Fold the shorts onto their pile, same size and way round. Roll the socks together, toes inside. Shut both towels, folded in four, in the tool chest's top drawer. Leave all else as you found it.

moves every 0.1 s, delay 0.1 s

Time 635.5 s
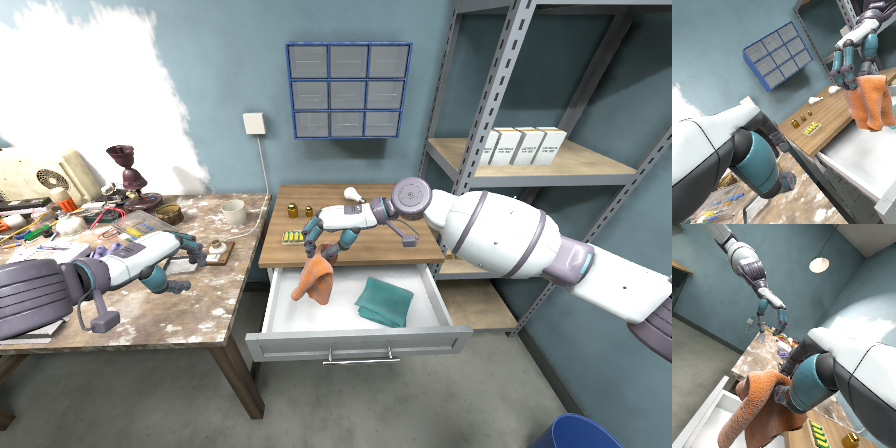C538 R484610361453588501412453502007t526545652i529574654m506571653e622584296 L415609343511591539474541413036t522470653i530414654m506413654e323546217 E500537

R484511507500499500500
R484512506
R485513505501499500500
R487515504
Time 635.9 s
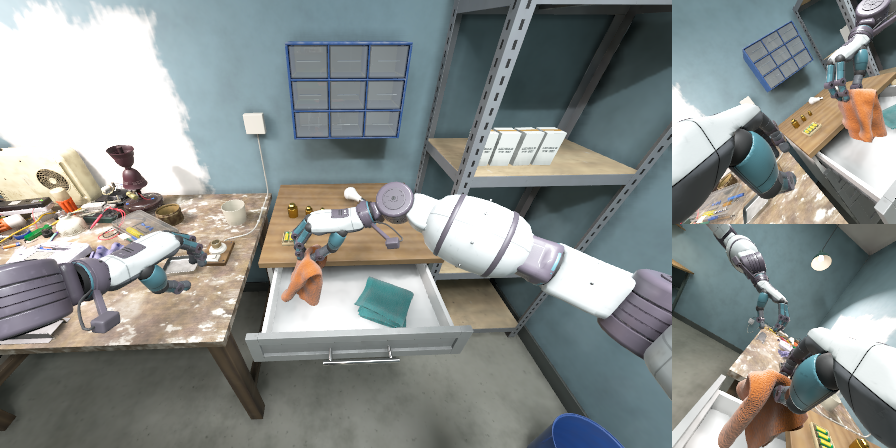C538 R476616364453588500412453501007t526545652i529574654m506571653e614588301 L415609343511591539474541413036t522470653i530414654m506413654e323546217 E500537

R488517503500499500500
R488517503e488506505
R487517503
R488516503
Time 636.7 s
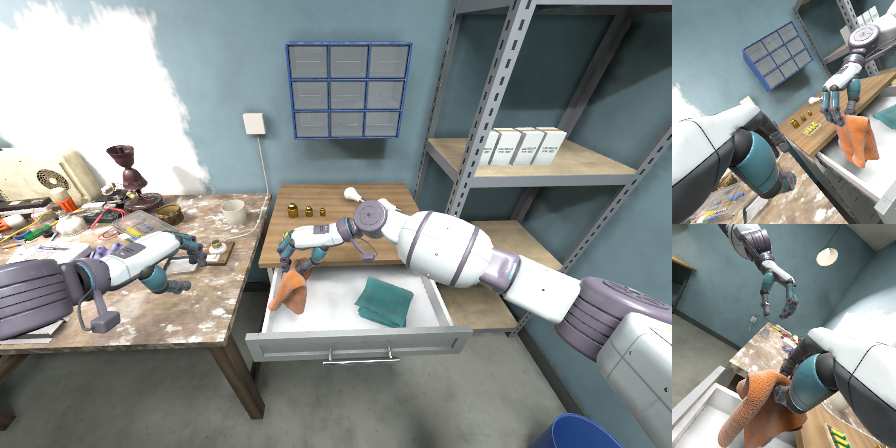C538 R466630367453588499412453499007t526545652i529574654m506571653e604595304 L415609343511591539474541413036t522470653i530414654m506413654e323546218 E500537

R503518500e500506497
R504518499
R508515500501500499500
R511512500500500498500
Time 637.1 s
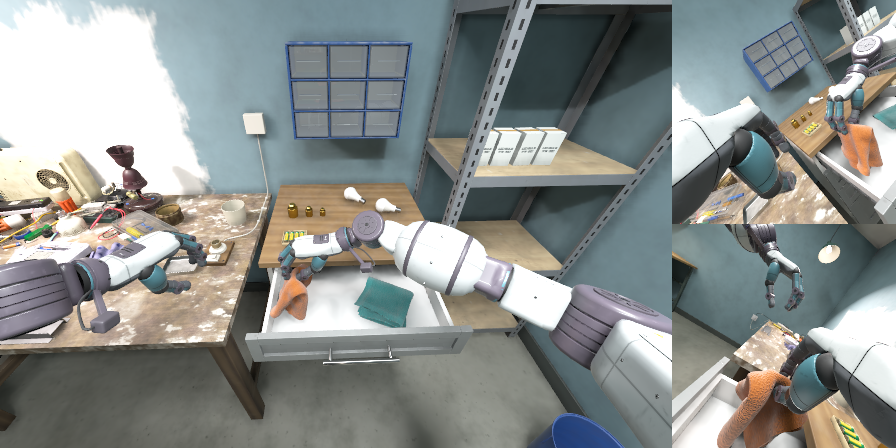C538 R466638367453588499412453499007t526545652i529574654m506571653e603599303 L415609343511591539474541413036t522470653i530414654m506413654e323546217 E500537

R513510501500500498500
R514510500500500498500
R514510500
R513510500500499498500
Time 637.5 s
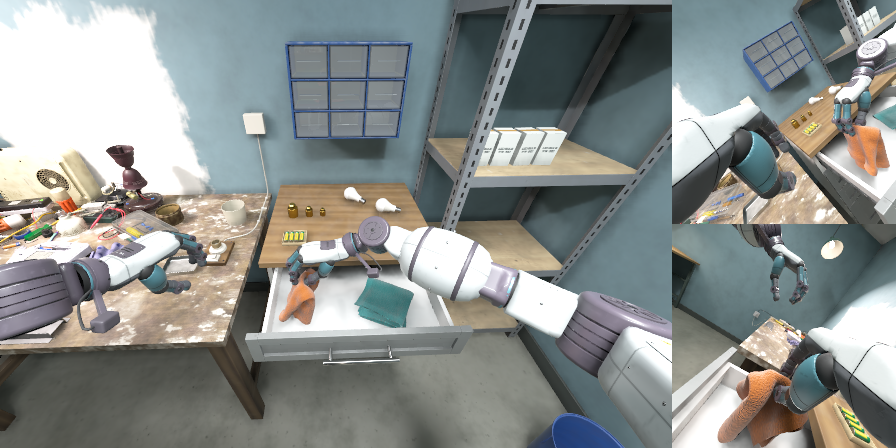C538 R472643367455589500411455500007t526545652i529574654m506571653e606600300 L415609343512591539474541413036t522470653i530414654m506413654e323546217 E500537

R515511501
R517510501500500498500t497511497e508497496
R517511500500500497500
R517510500500500497500
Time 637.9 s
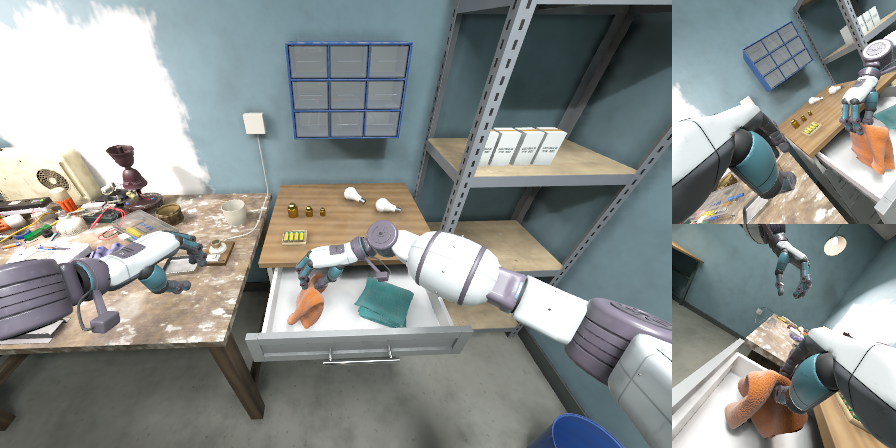C538 R479648368457590499410457499007t526545652i529573654m506571653e609600298 L415609343512591539474541413036t522470653i530414654m506413654e323546217 E500537

R517512500500500497500i500490497
R516510501500500498500m500497499
R510506500
hold
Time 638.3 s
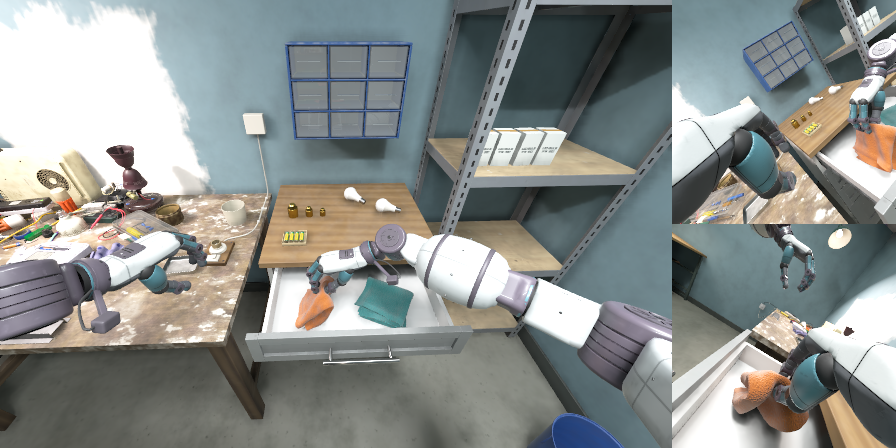C538 R486652368461592500408461499007t526545653i529573654m506571653e612600296 L415609343512591539474541413036t522470653i530414654m506413654e323546218 E500537

Rt497512496
R499500500
hold
hold
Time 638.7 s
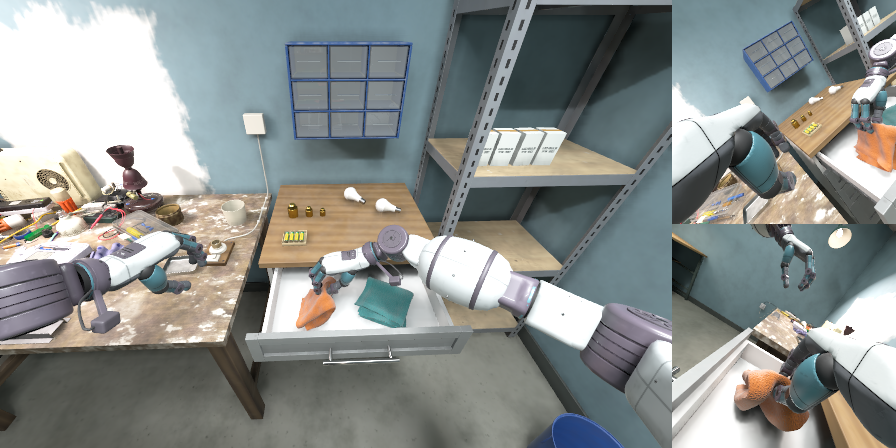C538 R487653368461592500408461499007t526545653i529573654m506571653e613600295 L415609343511591539474541413036t522470653i530414654m506413654e323546218 E500537

hold
hold
R506506500500500498500
R511511501500500497500
R513513501500500497500e505498498
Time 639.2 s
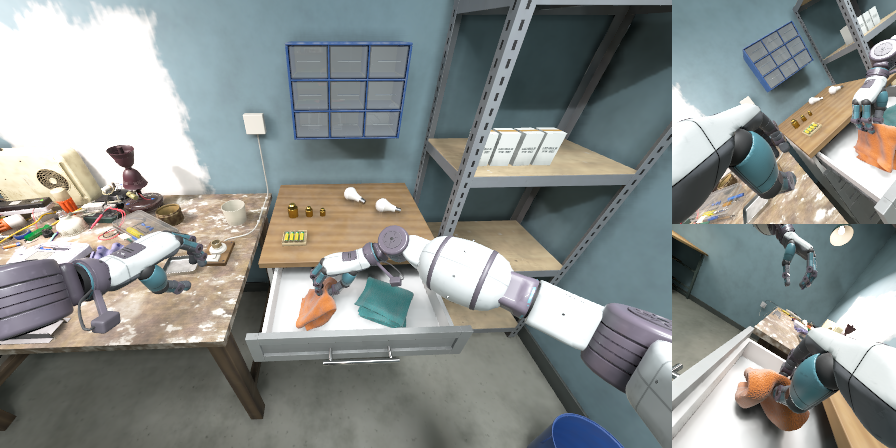C538 R489655368463593500407463499007t526545653i529573654m506571653e613600295 L415609343511591539474541413036t522470653i530414654m506413654e323546218 E500537

R514513501500500497500e505497499
R514513501500500497500
R513513500500499497500
R510513500500499496500
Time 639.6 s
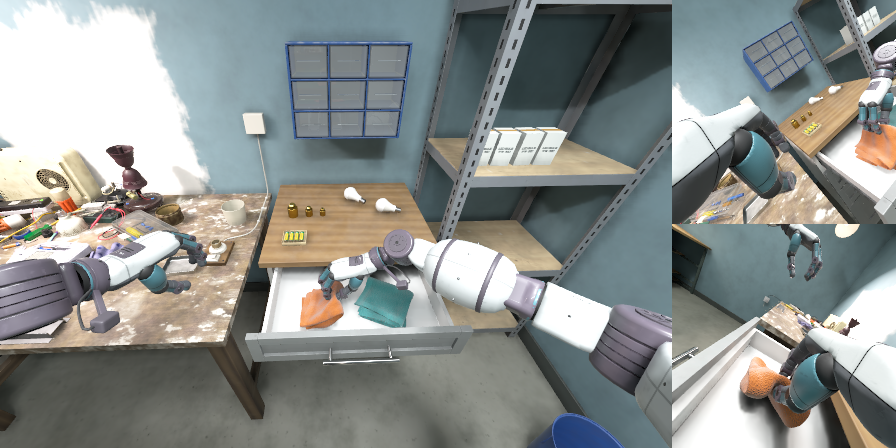C538 R495661368467594499406467499007t525545653i529573654m506571653e615600294 L415609342511591539474541413036t522470653i530414654m506413654e323546217 E500537

R508512501500500496500
R508511501500500497500
R508511500500500497500
R508511500500500497500
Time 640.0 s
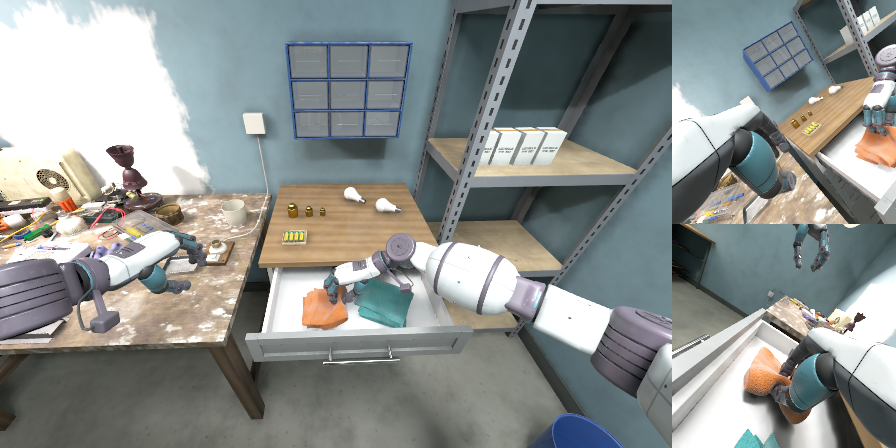C538 R499666368471596499404471499007t525545653i529573654m506571653e615600293 L415609342511591539474541413036t522470653i530414654m506413654e323546217 E500537

R507510501500500497500
R504506501
R501501500
R500500500500500499500
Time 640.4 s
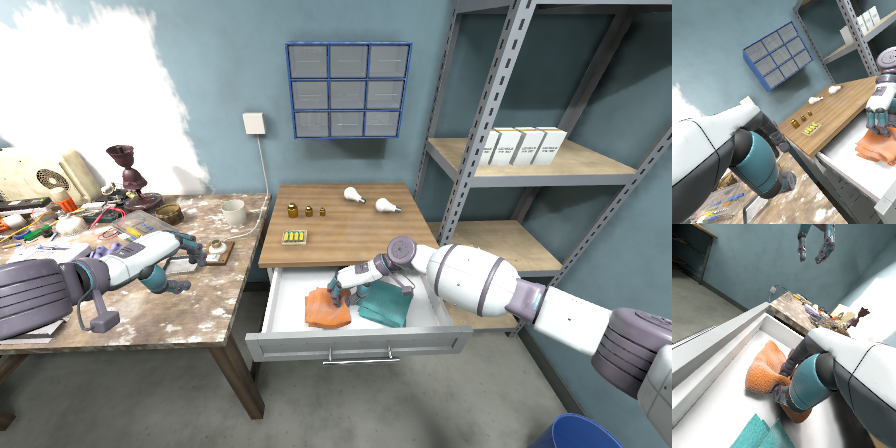C538 R501669369474596499404474499007t525545653i529573654m506571653e615600293 L415609342511591539474541413036t522470653i530414654m506413654e323546217 E500537

R500500500
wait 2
R501500500500500499500t497510497i500493498m500499500
R502499500501500496500t497501499i500500499m500504500e501490505
R502498500501500494500t496492500i500507500m500510501
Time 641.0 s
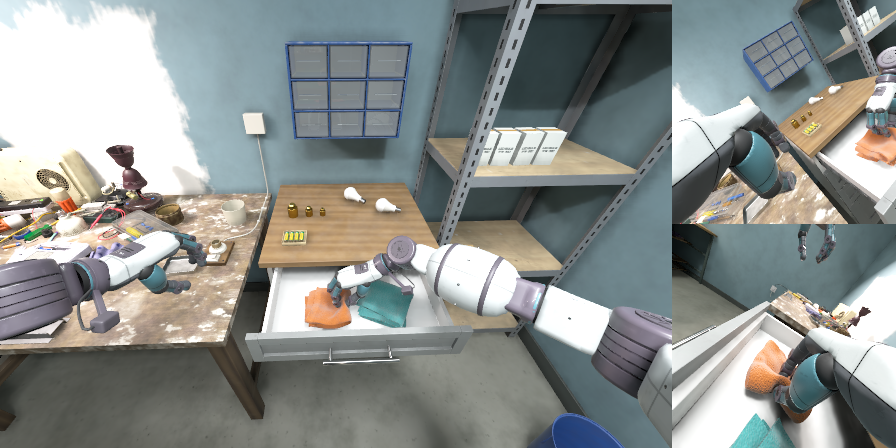C538 R501669369475597499403475500007t525545653i530573654m506571653e615600294 L415609342511591539474541413036t522470653i530414654m506413654e323546217 E500537

R501497501500500494500t496489500i500509500m500510501
R502499500500500494500t497489500i500509500m500509501
R502498500500500494500t498496500i500502500m500501500
R502498500500500494500t500498500i500501500m500501500
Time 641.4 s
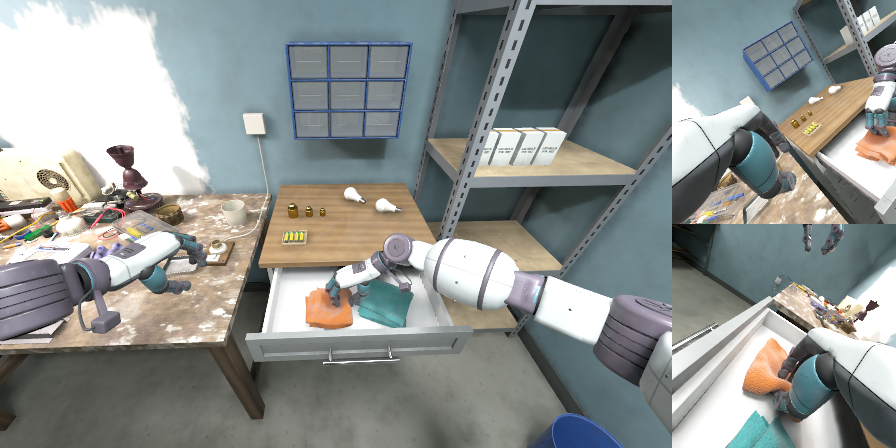C538 R503669369483599500401483499026t522535653i530581654m506582655e615595296 L415609343511591539474541413036t522470653i530414654m506413654e323546218 E500537

R502498500500499495500t500497500i500503500m500503500
R502498500500499496500t500493500i500507500m500508500
R503499500500500496500t500492500i500509500m500509500
R503499500500500496500
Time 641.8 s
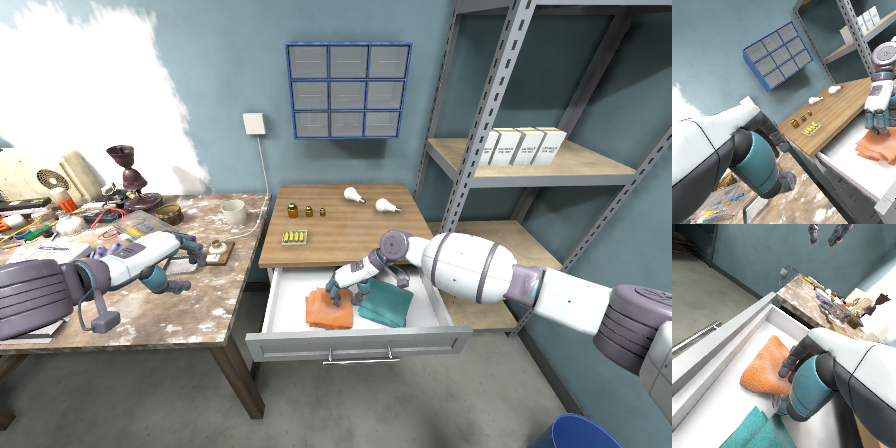C538 R504668369491600500400491499034t521531653i530585654m506585655e615592299 L415609343511591539474541413036t522470653i530414654m506413654e323546218 E500537

R503498500500500496500i500503500
R502494500
R501488500
R501484500e504489503
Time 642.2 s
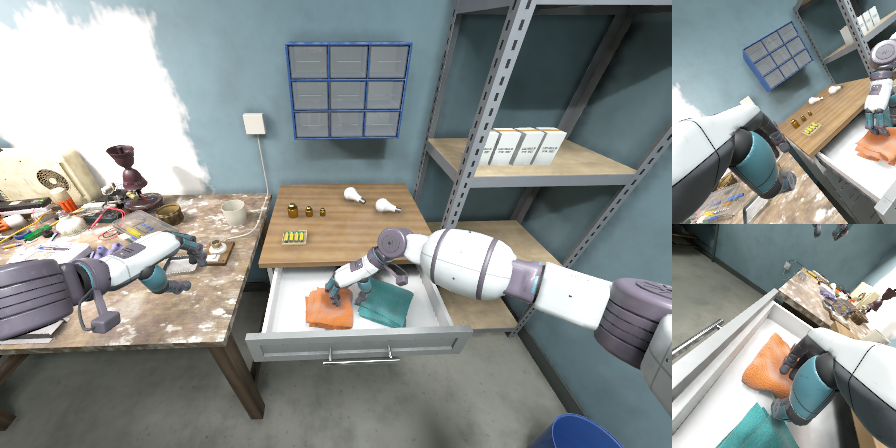C538 R505667369496600500400496499046t521525653i530591654m506591655e615590300 L415609343511591539474541413036t522470653i530414654m506413654e323546217 E500537

R501484499
R502484500
R502484500t500501500i500501500m500499500
R503481498500504501500t500503500i500497500m500497500
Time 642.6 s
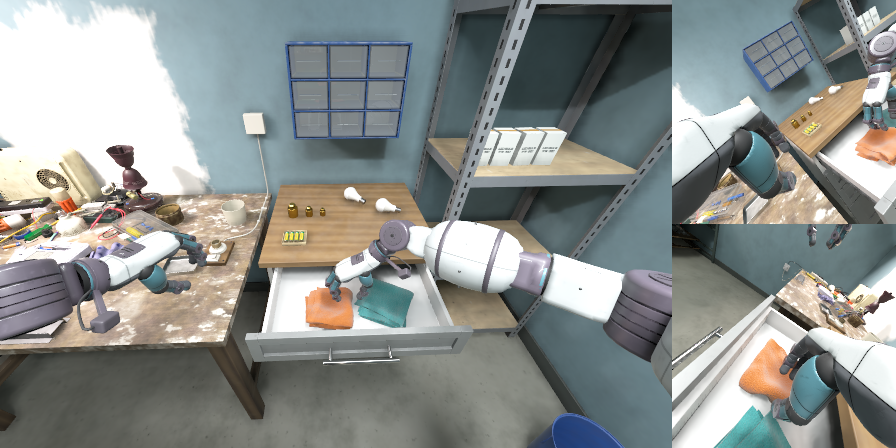C538 R506659369496600500400496499046t521525653i530591654m506592655e617585300 L415609343512591539474541413036t522470653i530414654m506413654e323546217 E500537

R506479494500509503500i500499500m500499500
R509477491500512504500t501508499i500496499m500498499
R510477490500513505500t500501500i500499500m500499500
R510477491501513505500t500502500i500499500m500498500e525487482
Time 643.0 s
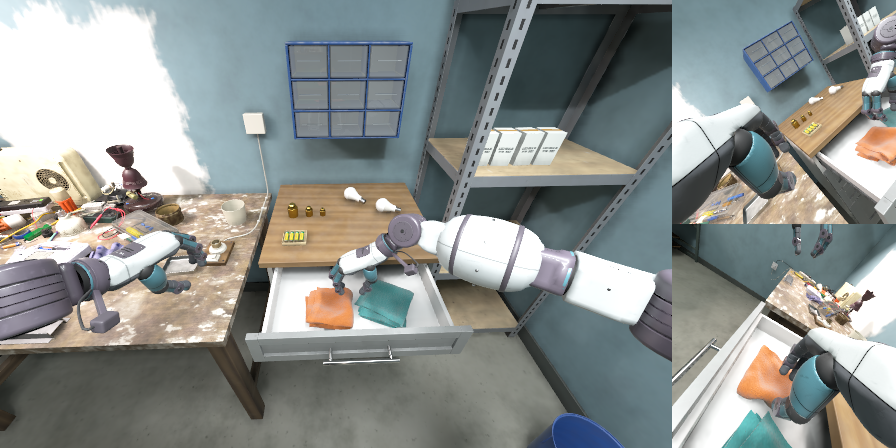C538 R508651366493600501401493510041t521529653i530589654m506590654e624582296 L415609342512591539474541413036t522470653i530414654m506413654e323546217 E500537

R510478492501512505500t500505500i500496500m500497500e524486482
R507483494500509504500t500499500i500501500m501500500
Rt500497500i500500501m500501500
Rm500501500
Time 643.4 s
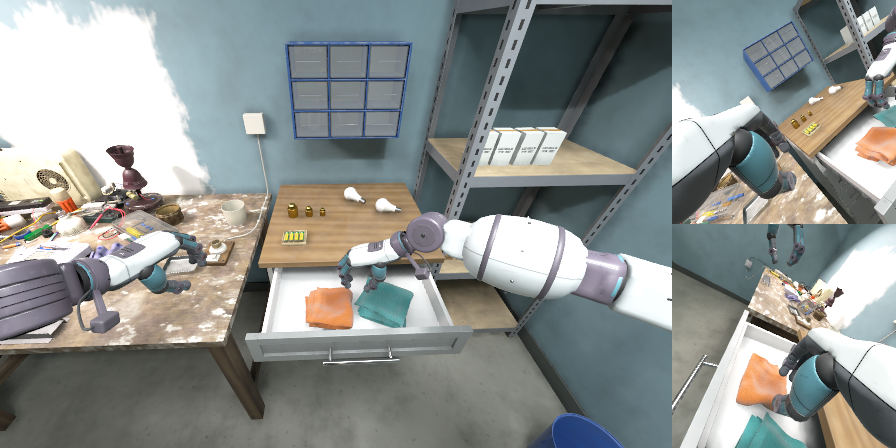C538 R512642363487599504405486527034t522533653i530586654m506587654e633577289 L415609343512591539474541413036t522470653i530414654m506413654e323546218 E500537

R499501500500500500500
R500500500
hold
hold
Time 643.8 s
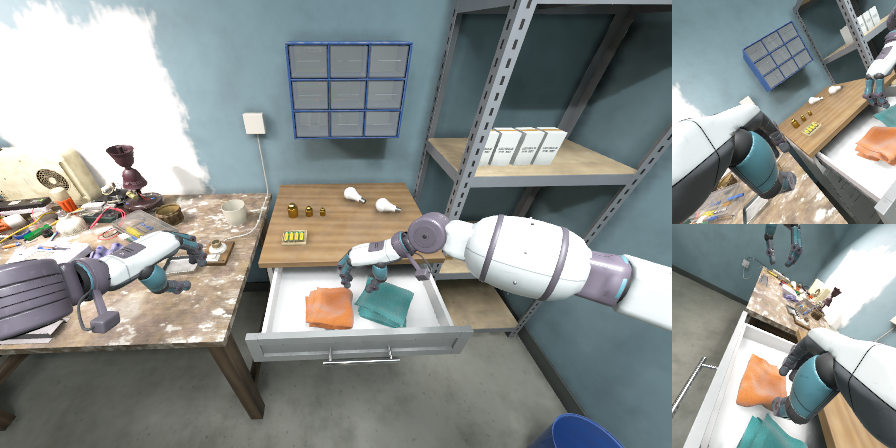C538 R512642363486599504405486528040t521528653i530588655m506588654e634577288 L415609342512591539474541413036t522470653i530414654m506413654e323546217 E500537

R491504506500497499500t500501500i500497499m500498500
R482508511500493498500m500499500
R478509513499492497500t500506500i500495499m500499500
R479509513499492497500t500502500i500499500m500498500
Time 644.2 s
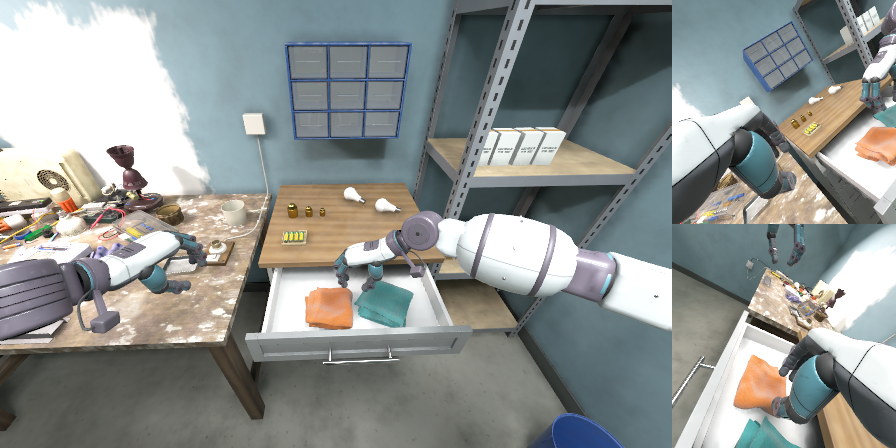C538 R508643365488599503404487523037t521529653i529586654m506587654e629578293 L415609343511591539474541413036t522470653i530414654m506413654e323546218 E500537

R479508513500492498500t500503500i500499500
R479508512500492498500t500499500i500502500m500499500
R479508512500492498500e473502520
R480509512500492498500
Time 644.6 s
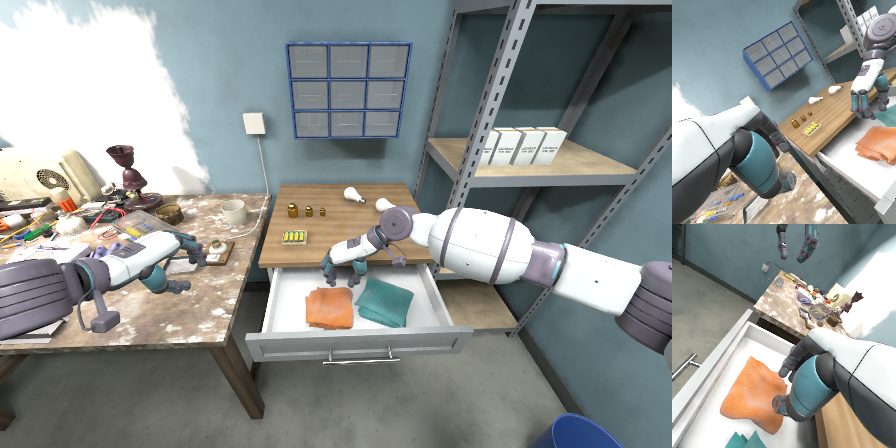C538 R499647370491600501401491511033t521532653i529584654m506585654e617582301 L415609343511591539474541413036t522470653i530414654m506413654e323546218 E500537

R482512511500494498500
R484515509501495498500
R486516507501496499500
R486515507500496499500
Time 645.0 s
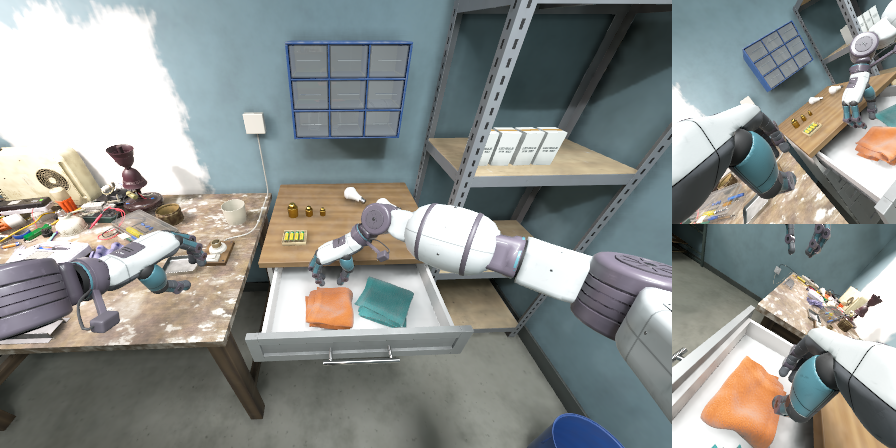C538 R491652375494600500400494501034t521531653i530586654m506586654e606584308 L415609342511591539474541413036t522470653i530414654m506413654e323546217 E500537

R486515507500496499500
R486515508501495499500
R486516508501495499500
R486515507500496499500
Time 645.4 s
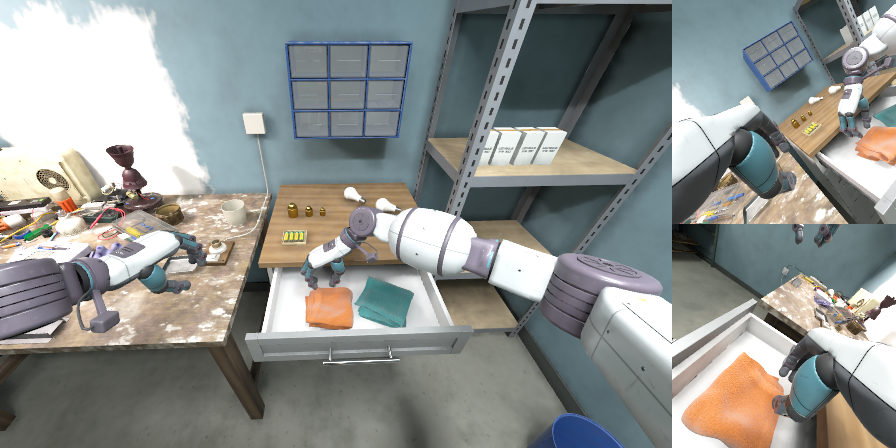C538 R485658378495600499400495494034t521531653i530586654m506586654e597588311 L415609342511591539474541413036t522470653i530414654m506413654e323546217 E500537

R492509504
hold
hold
hold
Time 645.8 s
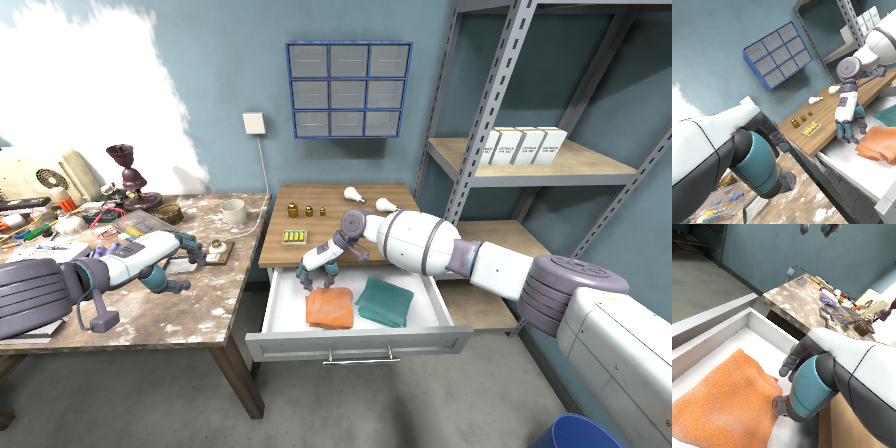C538 R482662380496600499401496491034t521531653i530586654m506586654e591590313 L415609342511591539474541413036t522470653i530414654m506413654e323546217 E500537

R500506500e499500500
R499511500e497502500
R500513500e497505499
R501512500e497506498
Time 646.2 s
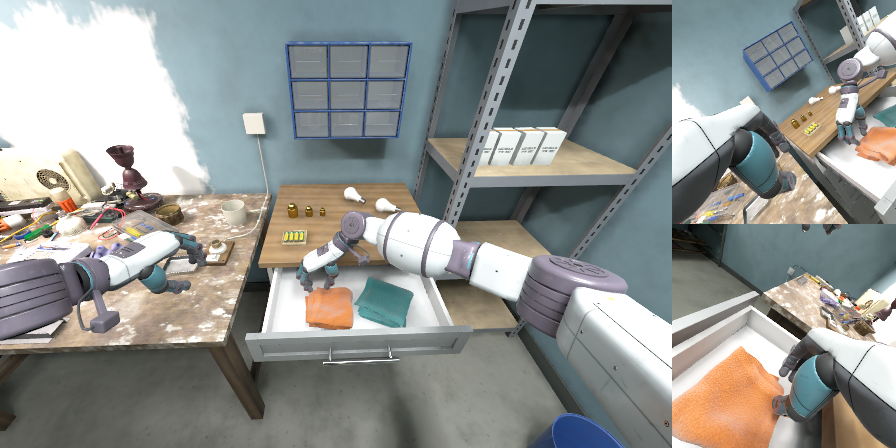C538 R481665380496600499401496491034t521531653i530586654m506586654e590590313 L415609343511591539474541413036t522470653i530414654m506413654e323546217 E500537

R500512500e497506498
R500512500e497506499
R500513499e497506498
R500511500m500499500e497505498
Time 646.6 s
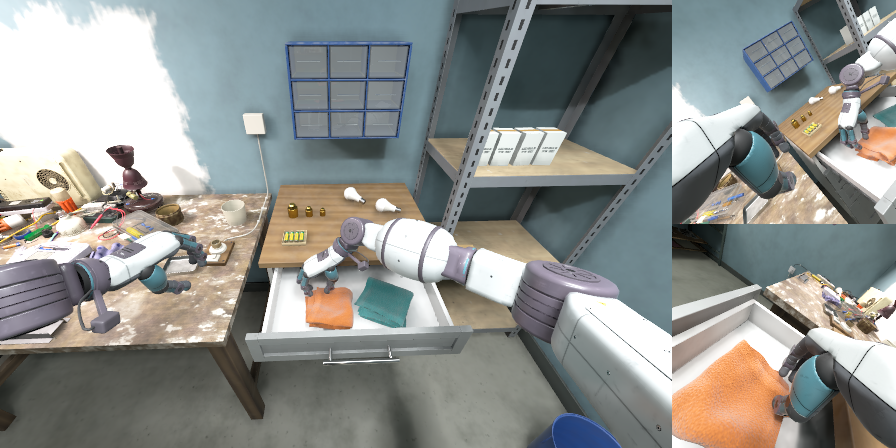C538 R482670380496600499401496491034t521531653i530586654m506586654e589593312 L415609343511591539474541413036t522470653i530414654m506413654e323546218 E500537

R501506501t500504500i500497500m500495500e499503499
R503503500500499501500e502503499
R504501501m500495500
R503502501500500501500t500504500i500496500m500496500
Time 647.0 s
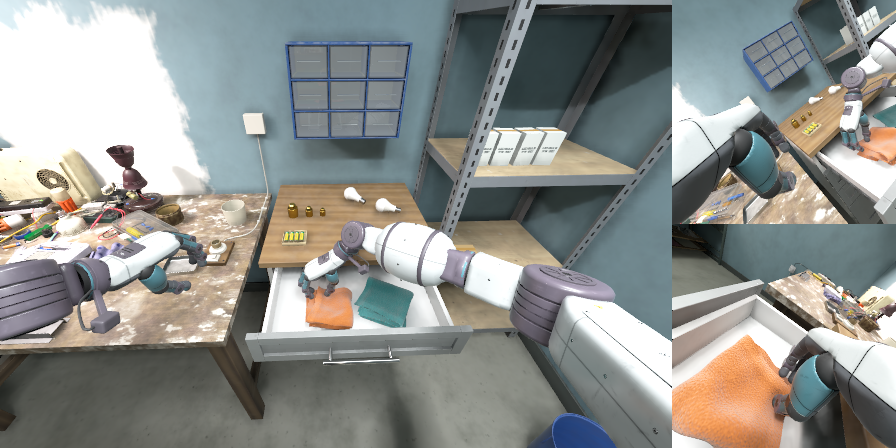C538 R482673380495600499401495490029t522533653i529584654m506582654e589594312 L415609343511591539474541413036t522470653i530414654m506413654e323546218 E500537

R503502501500500502500i500493500m500495500
R504501500500500503500i500495500m500495500
R505501500500500504500t499502500i500496500m500496500
R505502501500500504500t499502500i500496500m500496500
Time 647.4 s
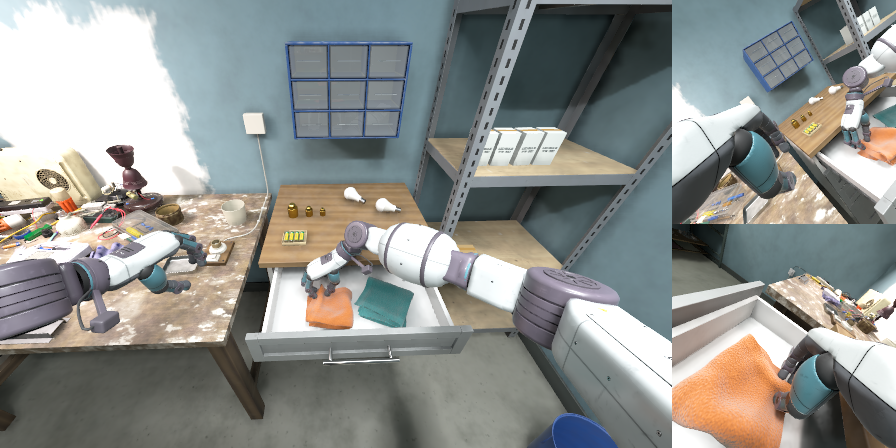C538 R483673381493600499401493490020t522537653i529578654m506577654e590595311 L415609343512591539474541413036t522470653i530414654m506413654e323546217 E500537

R504502501t499502501m500495500
R504501500i500496500m500495500
R503502500t499502501i500495500m500495500
R503502501t500503500m500495500
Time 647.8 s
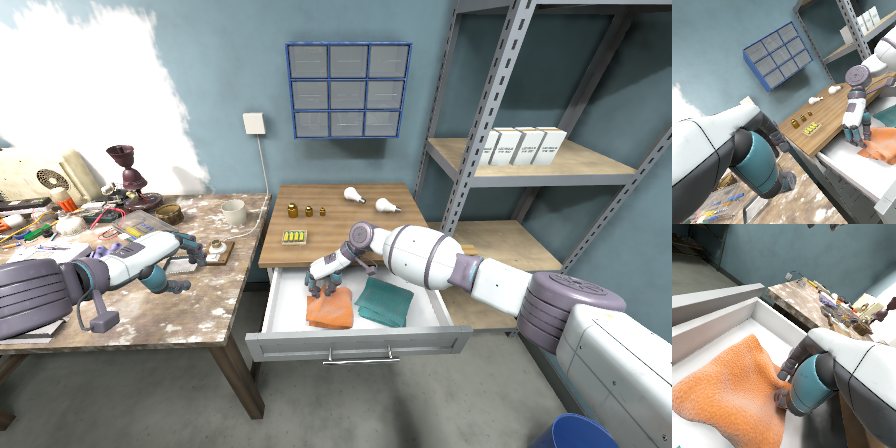C538 R485673381489599499401489490012t522541653i529575655m506572655e592597310 L415609343511591539474541413036t522470653i530414654m506413654e323546217 E500537

Rt500504500i500494500m500494500
Rt500504500i500493499m500494499
R501502500t500505500i500492499m500493499
Rt500502500i500496499m500497499
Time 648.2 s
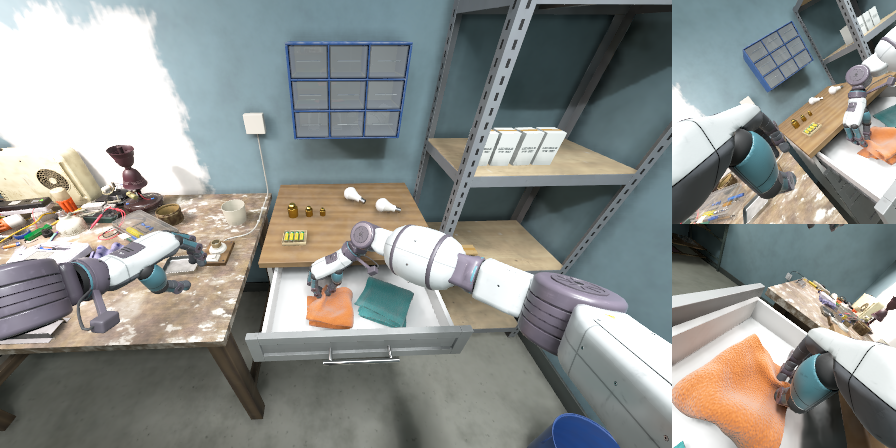C538 R485673381489599499401489490006t522543654i529572656m506567656e592597309 L415609343511591539474541413036t522470653i530414654m506413654e323546217 E500537

Rt500507498i500493498m500495498
Rt501513496i500489496m501493497
Rt501515496i500488496
Rt501514496m501493497
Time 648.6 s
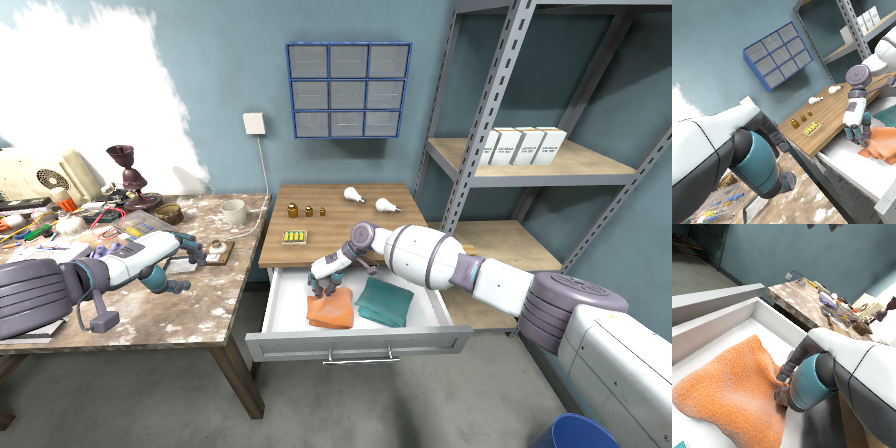C538 R485672381489599499401489490004t522544654i530570655m505566656e592597309 L415609343511591539474541413036t522470653i530414654m506413654e323546218 E500537

hold
hold
R499499499
R498496498
R498494498
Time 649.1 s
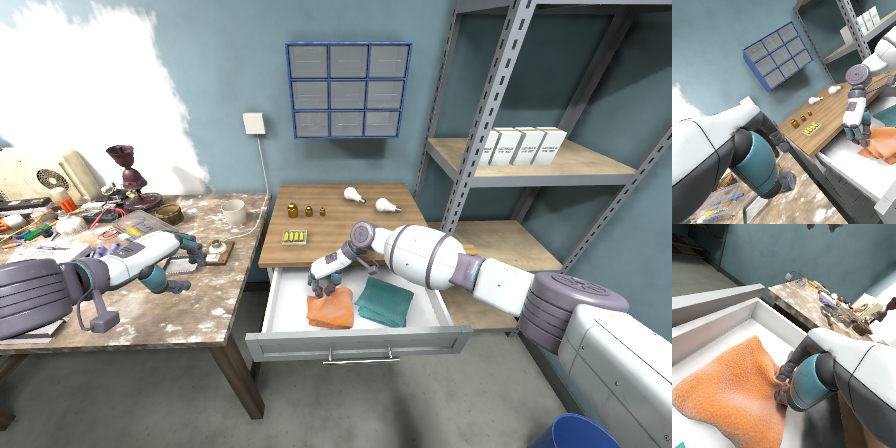C538 R485672381489599499401489490003t522544654i530568655m506566656e592597309 L415609342511591539474541413036t522470653i530414654m506413654e323546217 E500537

R497493498
R495495497500500499500
R493498496500500498500
R492500495500500498500
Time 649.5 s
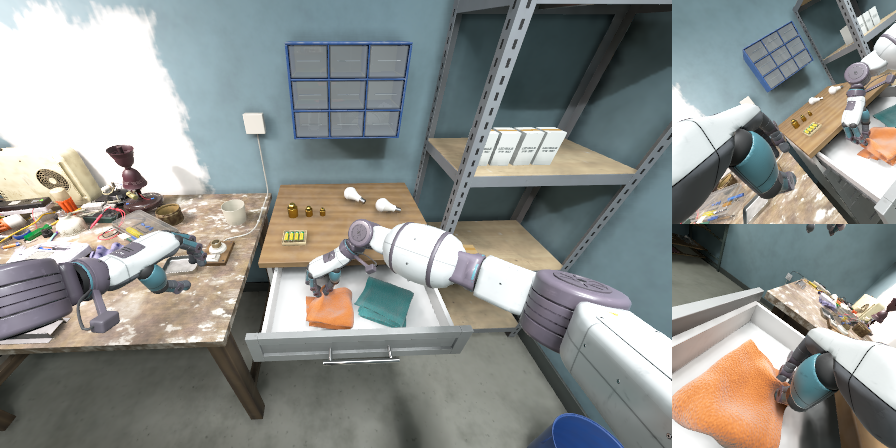C538 R483670379490600499401490490002t522544654i530568655m506566656e592596310 L415609342511591539474541413036t522470653i530414654m506413654e323546217 E500537

R492500494500500498500
R492500494500500497500i499491497e496493504
R493500495500500497500e496493505
R495503497500500498500
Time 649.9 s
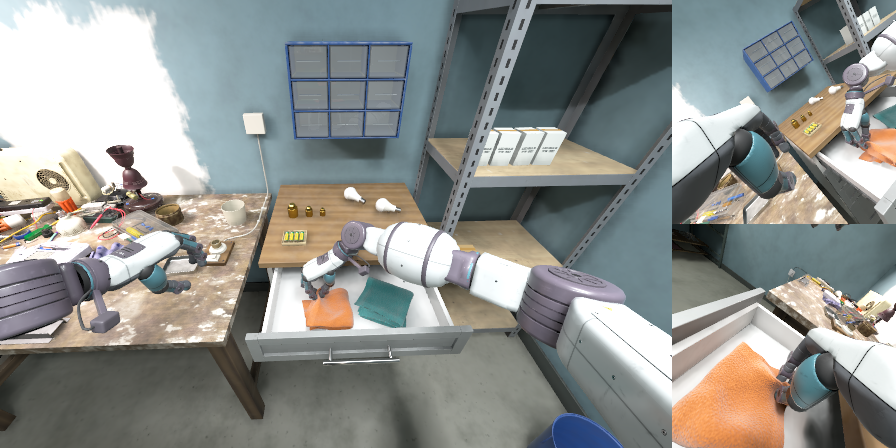C538 R480670377494600500401494490002t522544654i530568655m506566656e591594311 L415609343511591539474541413036t522470653i530414654m506413654e323546217 E500537

R497507499500500498500t501514496
R499504501i500491497
hold
Rm500492497
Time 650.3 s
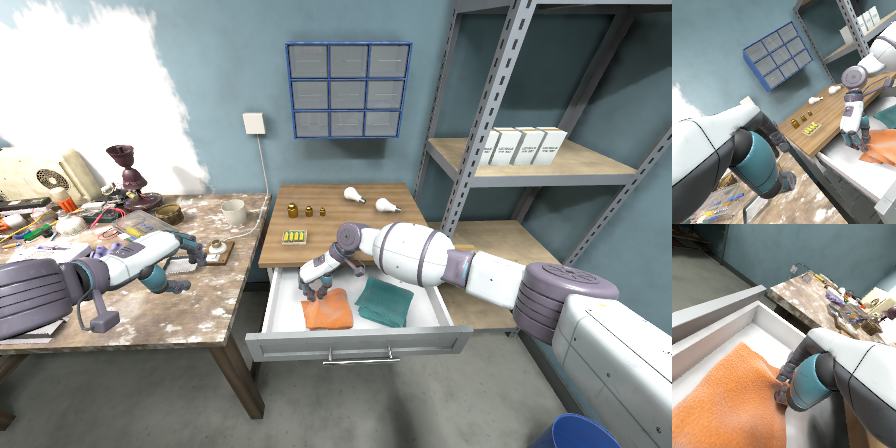C538 R479671377496600500401496490002t522544654i530567655m506566656e589593312 L415609343511591539474541413036t522470653i530414654m506413654e323546217 E500537

hold
R501500500t501515495
R502494499i499490496
R504487499
R504484499
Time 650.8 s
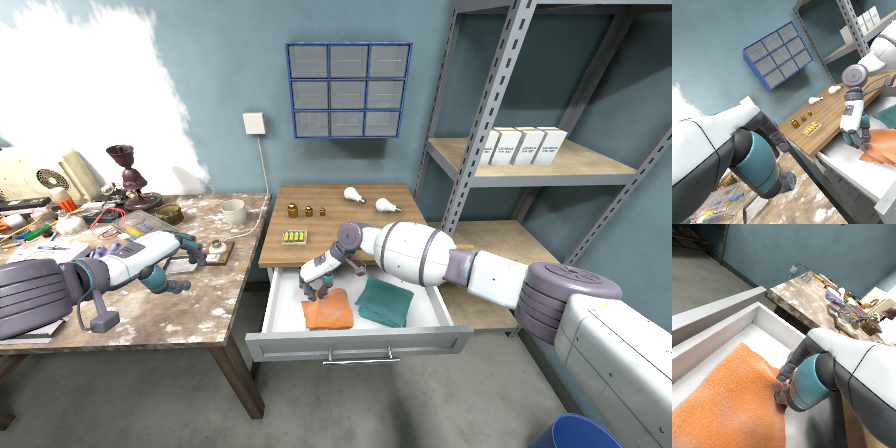C538 R480670376496600500401496490002t522544654i530567655m505565656e590593312 L415609342512591539474541413036t522470653i530414654m506413654e323546217 E500537

R504485498
R502491495
R500497492
R500501490e505497499
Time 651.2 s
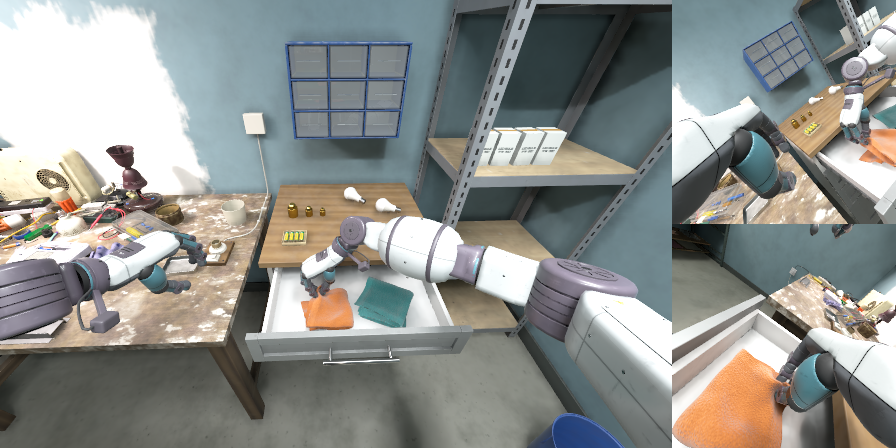C538 R481665374496600500401496490002t521544654i529567655m505565656e594591311 L415609342512591539474541413036t522470653i530414654m506413654e323546217 E500537

R500502491
R499505494
R498509496
R498509498
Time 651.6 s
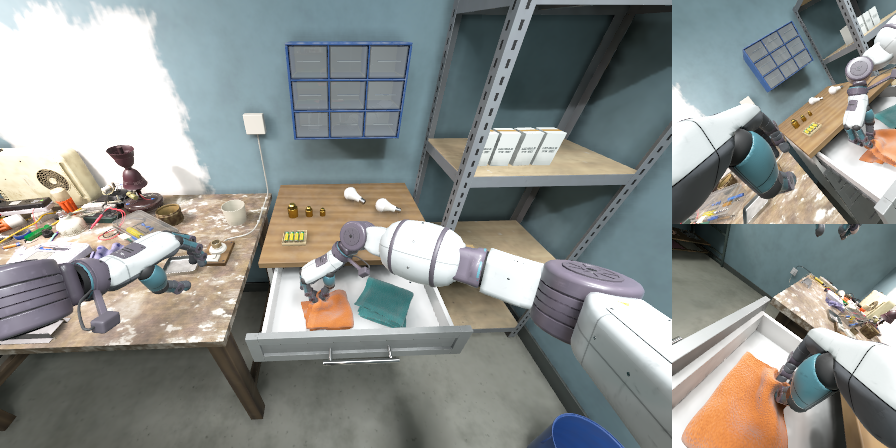C538 R481667372496600500401496490002t521544654i529567655m505565656e595591311 L415609343511591539474541413036t522470653i530414654m506413654e323546218 E500537

R498509499
R498509498
R498509498
hold
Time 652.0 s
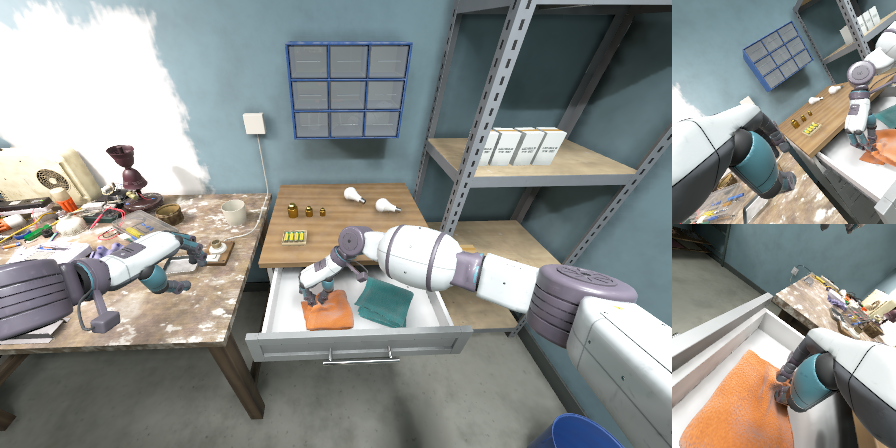C538 R480670371496600500401496490002t521544654i529567655m505565656e594593310 L415609343511591539474541413036t522470653i530414654m506413654e323546217 E500537

hold
hold
hold
R499501500500500501500t501513496i500492497m501495496
R498500500500500502500t500506498i500500499m501502498
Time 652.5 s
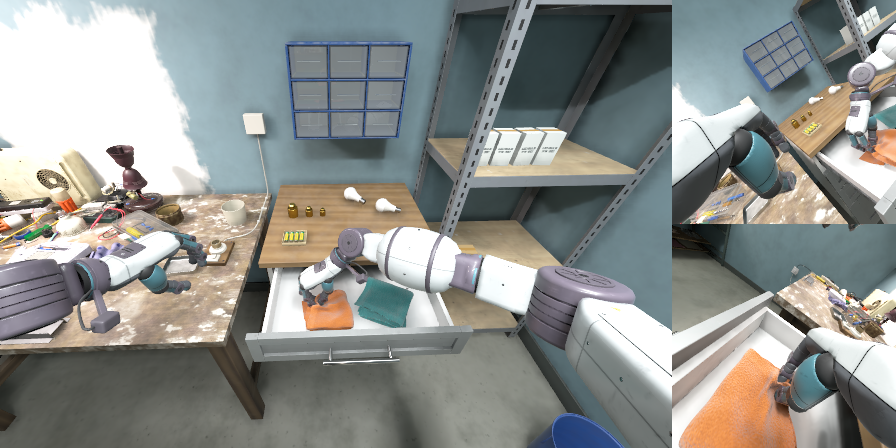C538 R480671371496600500401496490002t522544654i529567655m505565656e594594310 L415609343511591539474541413036t522470653i530414654m506413654e323546218 E500537

R497500500500500502500t500497499i500508499m501510498
R497500500500500502500t500493500i500511500m500512500
R497501499499500502500t500492500m500511499
R497500499499500502500t500497500i500502500m500502500
